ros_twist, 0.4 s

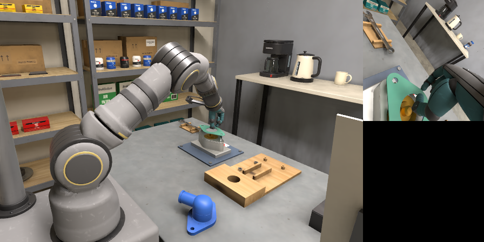R 622 185 904, 1 0 -100, 97 24 1, 4, tips 15 26 90, 15 48 92, 6 38 54. Base. Camera -52 -458 1266, 58 74 -34, 79 -61 2

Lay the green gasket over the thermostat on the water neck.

twist: {linear: {x: -0.001, y: 0.002, z: -0.020}, angular: {x: 0.00, y: 0.00, z: 0.00}}
gripper: {position: 0.000}
thumb: {thumb_x: 0.000, thumb_y: 0.000, thumb_z: 0.000}
index: {index_x: 0.000, index_y: 0.000, index_z: 0.000}
middle: {middle_x: 0.000, middle_y: 0.000, middle_z: 0.000}
cmd_vel: {linear: {x: 0.000, y: 0.000}, angular: {z: 0.000}}
